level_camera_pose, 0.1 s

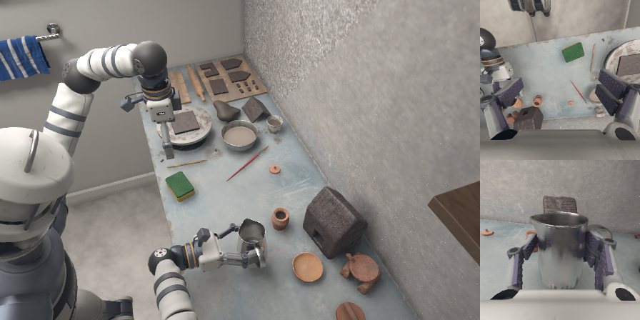R 29 795 417, 95 6 30, 30 -12 -95, 80. L -184 612 603, 0 100 0, -21 0 98, 120. Camera 907, 0 75 66, 100 0 0
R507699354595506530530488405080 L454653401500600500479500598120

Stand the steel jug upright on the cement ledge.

R502703353593506537537498407057
